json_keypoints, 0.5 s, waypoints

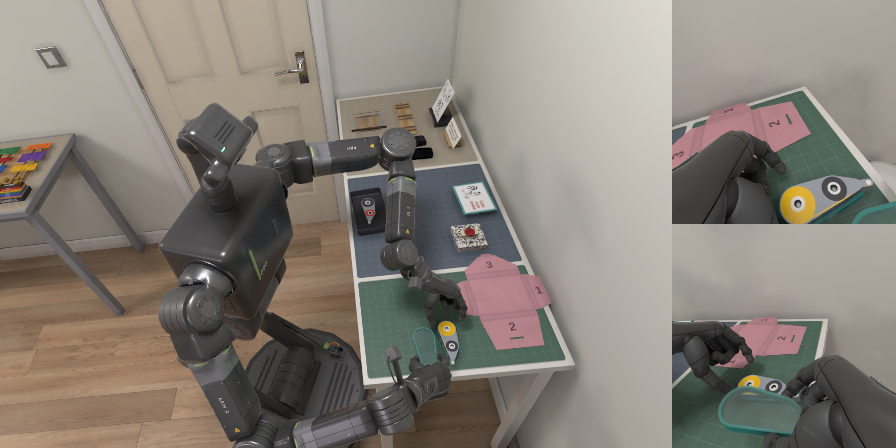R 473 -81 73, -24 69 -69, 94 34 1, 21, tips 15 25 124, 15 77 126, 6 45 63, -10 43 56, -22 42 51. L 506 49 51, 17 -39 -90, -93 -37 -2, 38, tips 15 -10 124, 15 -83 126, 7 -44 72, -10 -41 63, -22 -40 56. Base. Camera 500 -544 1056, -27 62 -73, 95 29 -11
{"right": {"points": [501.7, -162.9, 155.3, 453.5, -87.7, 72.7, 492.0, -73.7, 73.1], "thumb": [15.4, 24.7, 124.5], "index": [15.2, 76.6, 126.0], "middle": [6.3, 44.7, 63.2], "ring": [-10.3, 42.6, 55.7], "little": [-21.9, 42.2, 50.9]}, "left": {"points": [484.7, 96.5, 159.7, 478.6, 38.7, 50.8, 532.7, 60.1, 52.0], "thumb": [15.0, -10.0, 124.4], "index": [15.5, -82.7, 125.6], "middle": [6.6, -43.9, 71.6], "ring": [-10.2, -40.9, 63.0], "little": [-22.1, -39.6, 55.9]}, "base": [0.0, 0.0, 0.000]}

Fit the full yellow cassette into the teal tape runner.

{"right": {"points": [551.5, -94.8, 160.6, 519.9, -34.4, 61.0, 544.6, -25.6, 61.9], "thumb": [17.4, 44.7, 119.5], "index": [17.3, 56.3, 121.8], "middle": [6.4, 44.8, 63.1], "ring": [-10.5, 42.9, 55.3], "little": [-21.5, 42.1, 51.0]}, "left": {"points": [455.0, 168.7, 151.3, 460.3, 79.7, 66.0, 513.8, 101.5, 66.1], "thumb": [15.4, -9.6, 124.4], "index": [15.5, -82.4, 125.6], "middle": [6.6, -43.2, 74.6], "ring": [-10.1, -39.9, 65.7], "little": [-21.9, -39.7, 59.0]}, "base": [-0.1, 0.1, 0.000]}
